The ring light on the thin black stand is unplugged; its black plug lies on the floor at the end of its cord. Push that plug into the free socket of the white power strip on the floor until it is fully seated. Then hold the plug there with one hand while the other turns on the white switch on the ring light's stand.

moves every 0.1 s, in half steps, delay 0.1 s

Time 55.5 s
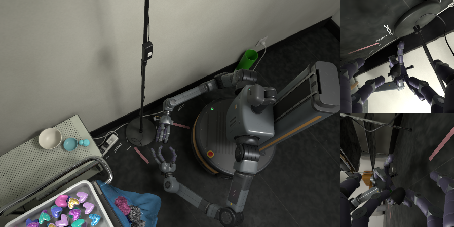C568 R533953375486521403490597522150t522413676i522582676m478526677r478474677e640920483 L538955359487525596410457499150t522587676i522418676m478463676r478537676e623880251

R531506486505472485500 L522516495518526491500
R531508486503474484500 L522518495517526493500
R533510487503474486500 L524518496517526493500
R533510487503474486500 L524516496518526491500
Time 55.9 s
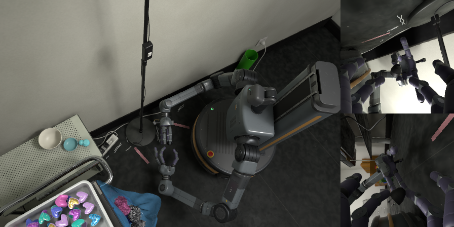C568 R542956372511524403497597524150t522413676i522582676m478526677r478474677e630919482 L545959358510509599408464513150t522587676i522418676m478463676r478537676e616891259

R529508485503476486500 L521516497516526490500
R526506488503478488500 L519516498513522491500
R520506492502484492500 L514510498509516495500
R512504495501490494500 L510506498506510496500
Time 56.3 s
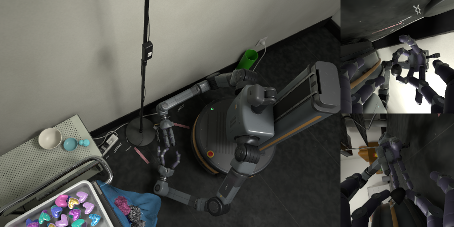C568 R549957370528524407502597525150t522413676i522582676m478526677r478474677e625918480 L550962357526498597409467524150t522587676i522418676m478463676r478537676e612897266

hold
R500500500
hold
hold
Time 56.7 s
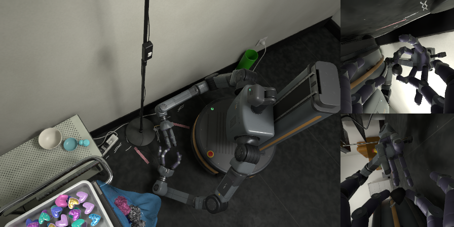C568 R550958369532523408503597526150t522413676i522582676m478526677r478474677e623918478 L551963357530495595409468527150t522587676i522418676m478463676r478537676e610899268

R500498500
hold
L502500505502502501500
L504500511
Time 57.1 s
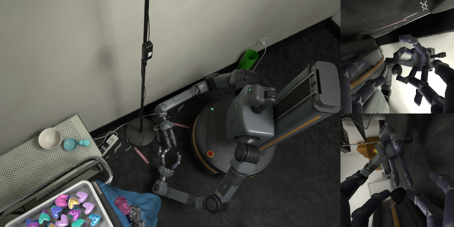C568 R551958369532523408503597526150t522413676i522582676m478526677r478474677e623918478 L551963357530495595409468527150t522587676i522418676m478463676r478537676e610899268

L507500523500502500500
L510498534500504500500
L513498542500504500500
L513496542
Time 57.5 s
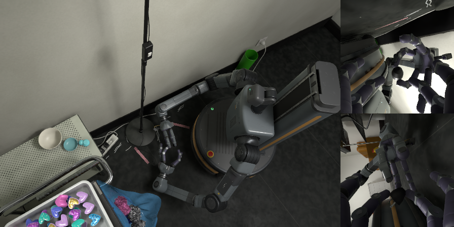C568 R550958369532523408503597526150t522413676i522582676m478526677r478474677e623918478 L553963363533494594410468529150t522587676i522418676m478463676r478537676e609900270

L512496535
L507498521
L504500511
hold
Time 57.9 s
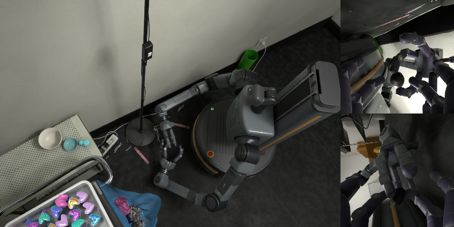C568 R550958369532523408503597526150t522413676i522582676m478526677r478474677e623918478 L555962369533494594410468530150t522587676i522418676m478463676r478537676e610901271

L502500501
hold
hold
Lt500489501m500509501r500492501
hold
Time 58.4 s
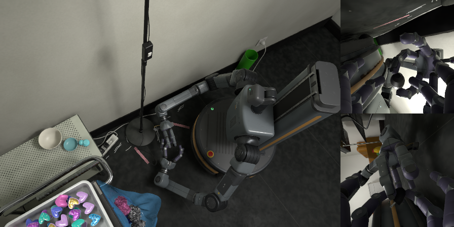C568 R550958369532523408503597526150t522413676i522582676m478526677r478474677e623918478 L555962369533494594410468530150t522587676i522418676m478463676r478537676e610901271

Lt500489501m500509501r500491501
Lt500488500m500510500r500490500
Lt500488499m500508499r500492499
Lt500491499r500493499
